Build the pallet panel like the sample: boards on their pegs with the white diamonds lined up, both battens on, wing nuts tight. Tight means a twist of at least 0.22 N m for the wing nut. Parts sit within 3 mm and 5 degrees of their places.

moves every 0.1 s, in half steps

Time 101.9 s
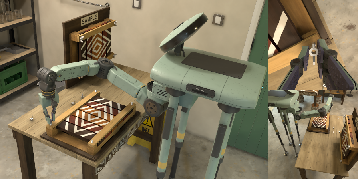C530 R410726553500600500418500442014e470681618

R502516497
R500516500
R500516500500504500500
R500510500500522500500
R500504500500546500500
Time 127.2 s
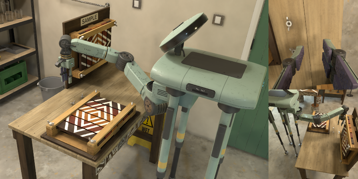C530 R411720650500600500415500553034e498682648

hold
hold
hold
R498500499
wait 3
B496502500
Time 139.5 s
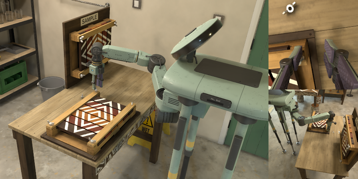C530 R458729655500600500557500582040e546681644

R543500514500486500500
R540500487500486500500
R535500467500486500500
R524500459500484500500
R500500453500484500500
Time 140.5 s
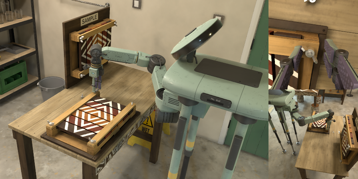C530 R455729647500600500532500595040e546681644

R470500538500486500500
R496502551500486500500
R518500548502486501500
R535500535502484501500
R543500514500484500500
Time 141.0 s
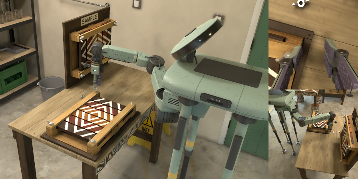C530 R457729657500600500518500598040e544683644

R546500497500486500500
R538500476500486500500
R522498459500484500500
R499500451500484500500
R482500452500484500500
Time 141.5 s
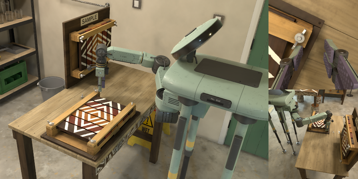C530 R463729649499600500504500600040e553682645

R464500467498484499500
R451500485498484499500
R449500507500486500500
R459500518500488500500
R492502502500492500500
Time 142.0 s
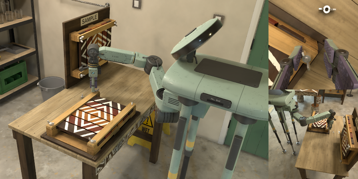C530 R452729647501600500491500600040e541683644

R521504480
R523500481
hold
hold
R500502500
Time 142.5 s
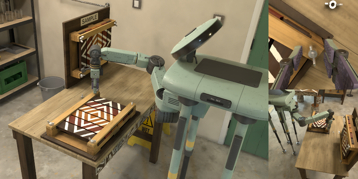C530 R455729644500600500490500600040e544683644

hold
R498500499
R497500501500500500460
hold
hold
hold
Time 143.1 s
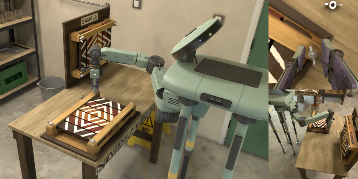C530 R455729644500600500490500600025e544683644

hold
hold
hold
hold
hold
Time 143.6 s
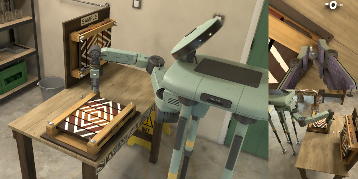C530 R455729644500600500490500600015e544683644

hold
R499500502500504500500
R499500502500526500500
R500500504502550501500
R501500505502572501500
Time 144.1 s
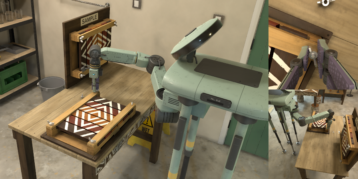C530 R455729645500600500516500599015e544682644

R501500505500588500500
R504500505500596500500e504488498
R504500505500594500500
R505500503500596500500
R503500502500596500500
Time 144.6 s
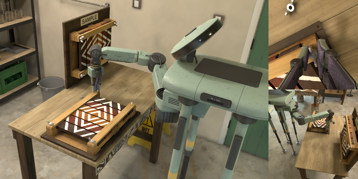C530 R456729646499600500586500551015e546678643

R504500500500596500500
R504500500500594500500
R504500500500594500500e502502501
R504500498498596499500
R504500498498596499500e504494498
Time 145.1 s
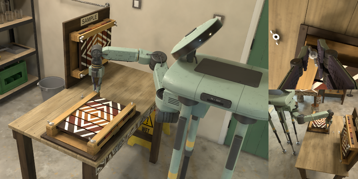C530 R457729646500600500594500467015e547675642

R504500498500596500500e503496499
R502500497500578500500e501512505
R499500497499562502500
R498498499499536502500
hold
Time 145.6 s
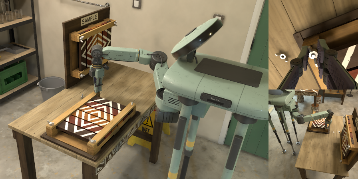C530 R458730646501600500566500424015e548675642

hold
R498498499499504502521
hold
hold
R499500502
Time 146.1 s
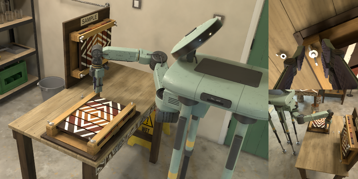C530 R458729645500600500564500423035e548675642

hold
hold
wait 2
R500474500500498500500
R497450501500490500500
R492450502502458501500
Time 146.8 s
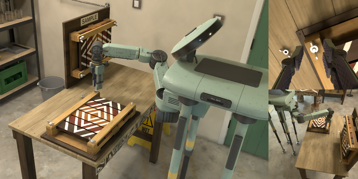C530 R457722646500600500569500428036e547673641

R485472505500426500500
R480488507501408498500
R478496506500406500500
R480498507500404500500
R480498507500402500497
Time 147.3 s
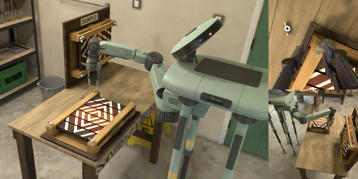C530 R452720648500600500600500504036e541676642

R480500507502402501500
R481502505502404501500
R480504507500404500500
R478502506500404500500
R480504507500404500500
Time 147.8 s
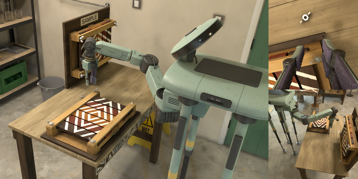C530 R447720649500600500559500581033e535681642

R480504507500404500500
R480504507502404501500e482500494
R480506507502402501500e485496494
R482506508500402500500
R480506507500406500500
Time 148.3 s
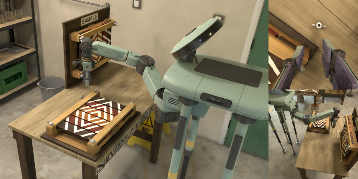C530 R441722651500600500474500596033e529682640

R480510507500406500500
R481512505500404500500
R481514505500402500500
R480518507502404501500
R480524507500408500500
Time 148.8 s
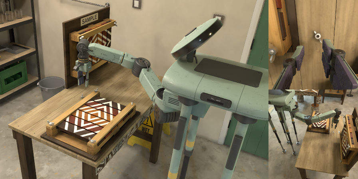C530 R436726653500600500409500541033e523686639

R482532508500412500500
R485538505500432500500
R492538502500458500500
R497526501500480500500
hold
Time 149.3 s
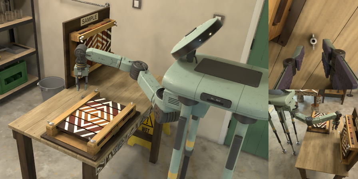C530 R433734654501600500400501497033e520691639

R500500500
hold
R500504500
R500518500
R500538500
R500552500499498502500
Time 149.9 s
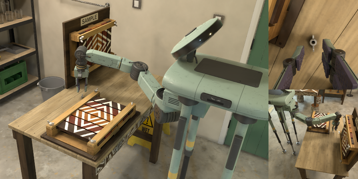C530 R433738654500600500400500498033e521693640

R500558500
R500550500
R500536500
R500516500
hold
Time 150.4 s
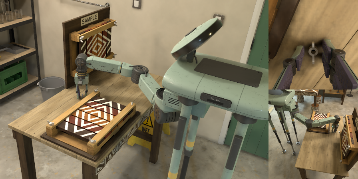C530 R433749654500600499400500497033e522698641

R500500500
hold
R500500500500500500474
hold
hold
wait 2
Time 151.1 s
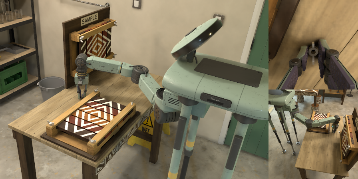C530 R433749654500600499400500497015e522698641

hold
hold
hold
R500496500
R500474500
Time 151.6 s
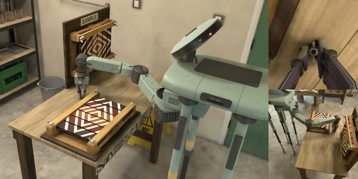C530 R433749654500600499400500497014e522698641

R503444499
R509410496
R522390490501502498500
R552394479501506498500e548428501
R582418467500510500500e581436513
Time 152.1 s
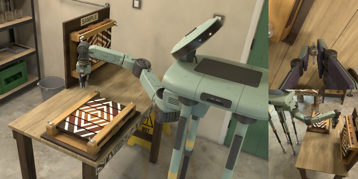C530 R439726651500600500400500499014e526685640

R606448458498514499500
R616478452498516499500
R624496450498516499500
R625500449497514498500
R627502450497516498500
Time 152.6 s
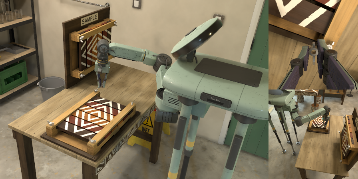C530 R469718639499600501401499512014e558679644

R625502449497516498500
R623502449497516498500
R623502449498514496500
R622504451497514498500e622484454
R610508456497514498500e617478443
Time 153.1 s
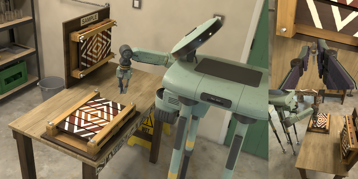C530 R502719625499600501403499525014e590679637

R584516464498512499500e586496456
R554520476
R524514491498502499500
hold
hold
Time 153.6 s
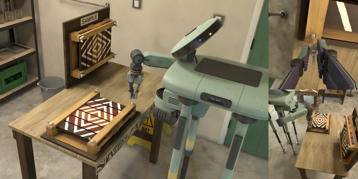C530 R515722620500600500405500531014e603679631

hold
R499508490
R495516481
R494518478
R494516483
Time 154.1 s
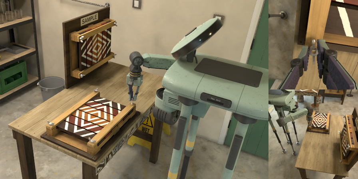C530 R514724617500600500405500531014e602679631

R497514489
R499514497
R500516500
R500516500500504500500
R500510500500524500500
